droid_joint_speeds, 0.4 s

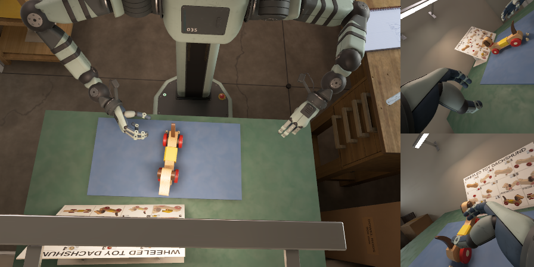R joints 93 78 31 120 -39 -14 -38, 415 -184 143, 9 97 -20, 99 -7 11, 50, tips 12 8 104, 20 70 105, 5 71 105, -8 34 55. L joints 145 102 43 126 46 -8 -98, 426 287 184, 24 -23 -94, -72 61 -33, 42, tips 13 -12 105, 20 -67 105, 6 -66 105, -8 -34 56. Torso joints 791. Base. Camera 752 -54 1065, -32 6 -95, -1 100 6

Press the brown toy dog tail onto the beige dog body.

[0.16, 0.16, 0.00, 0.04, 0.20, -0.07, 0.02, 0.38, 0.000, 0.000, 0.000, 0.000, 0.000, 0.000, 0.000, 0.000, 0.000, 0.000, 0.000, 0.000, 0.00, -0.01, 0.00, 0.00, -0.01, 0.00, 0.00, 0.48, 0.000, 0.000, 0.000, 0.000, 0.000, 0.000, 0.000, 0.000, 0.000, 0.000, 0.000, 0.000, 0.000, 0.000, 0.000, 0.000]
